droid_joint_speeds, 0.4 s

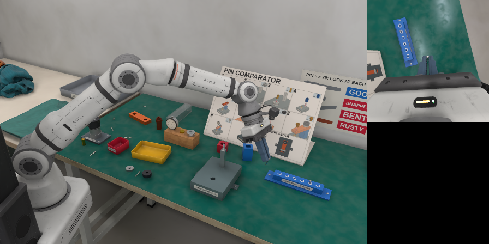R joints 70 46 64 -29 57 -117, 229 -720 131, -29 -40 -87, -86 50 6, 5. Torso joints 391. Camera -673 -610 746, 86 16 -49, 18 -98 0

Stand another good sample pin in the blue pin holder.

[-0.14, 0.44, -0.50, -0.61, -0.05, -0.01, 1.00, 0.000]
